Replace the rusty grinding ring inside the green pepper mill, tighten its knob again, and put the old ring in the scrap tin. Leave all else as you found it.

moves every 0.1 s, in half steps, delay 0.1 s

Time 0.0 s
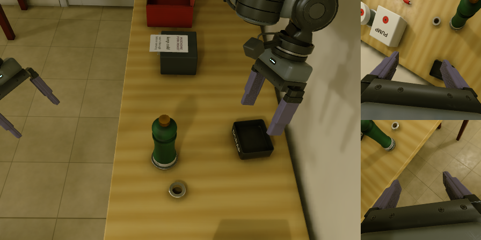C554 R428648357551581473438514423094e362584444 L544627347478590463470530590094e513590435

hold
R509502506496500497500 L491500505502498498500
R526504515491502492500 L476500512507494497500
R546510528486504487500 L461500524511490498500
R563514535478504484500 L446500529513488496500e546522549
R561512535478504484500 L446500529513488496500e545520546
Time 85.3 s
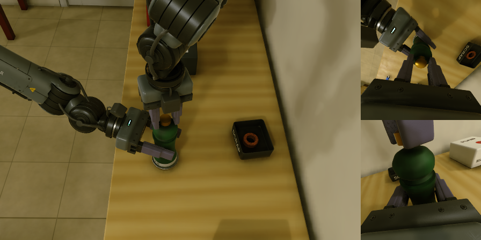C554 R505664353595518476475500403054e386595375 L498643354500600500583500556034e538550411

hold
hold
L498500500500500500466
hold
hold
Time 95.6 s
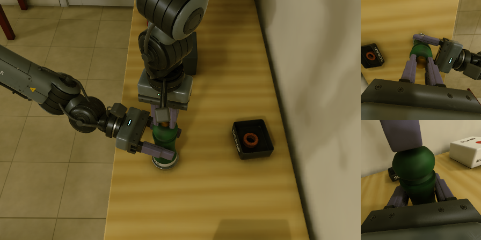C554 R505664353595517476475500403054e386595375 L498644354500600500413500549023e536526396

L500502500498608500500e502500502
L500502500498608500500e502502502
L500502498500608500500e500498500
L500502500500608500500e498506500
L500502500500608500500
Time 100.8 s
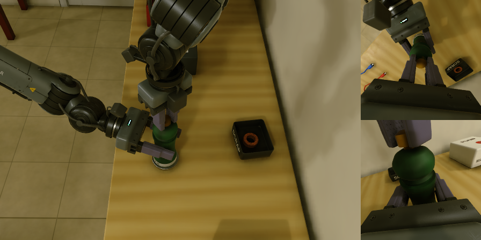C554 R505664353595518476475500403054e385595375 L498643354500600500577500564024e538552411

L500502500500592500500
L500502500500606500500
L500502500500608500500e504474487
L500502500500608500500
L500502500500608500500
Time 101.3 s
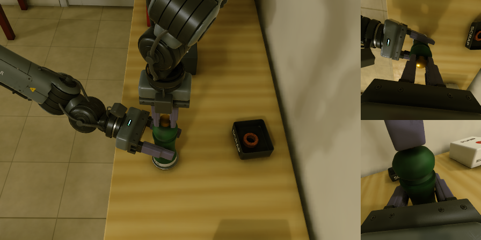C554 R505664353595518476475500403054e386595375 L498643354500600500593500464024e539546408

L500502500500608500500
L500502500500608500500e502474486
L500502500498608500500
L500502500498608500500
L500502500498608500500e499472484
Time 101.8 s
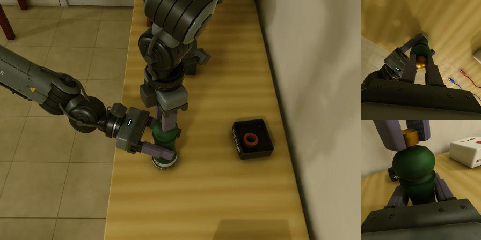C554 R505664353595518476475500403054e386595375 L498643354499600500517500402024e539540405

L500502500498606500500
L502502500498608500500
L500502500498608500500
L500504500498608500500
L500504498498608500500e492468478
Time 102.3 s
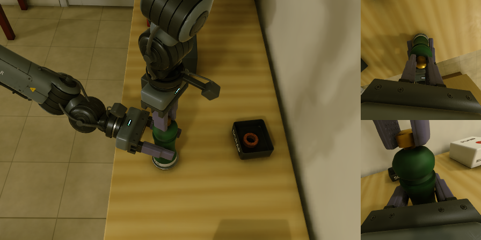C554 R505664353595518476475500403054e386595375 L498643354499600500425500434024e538532400

L500502498498608500500
L500502500498608500500
L500504500498608500500e493492491
L500504498498608500500e497496495
L500504500498608500500e500500500
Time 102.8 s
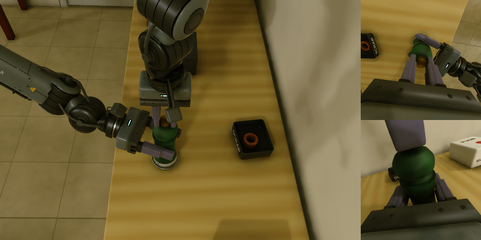C554 R505664353595518476475500403054e386595375 L498643354500600500405500531024e536526396

L500504500498608500500e502504502
L500504500500608500500e500508502
L500504500500606500500e500508502
L500504500498606500500e502502502
L500504500498608500500e498500498
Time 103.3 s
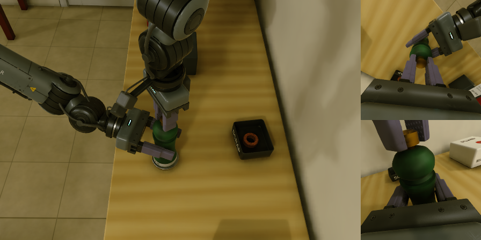C554 R505664353595518475475500403054e386595375 L498644354500600500476500597024e536527397

L500504500500610500500
L500504500500602500500
L500502500500564500500
hold
hold
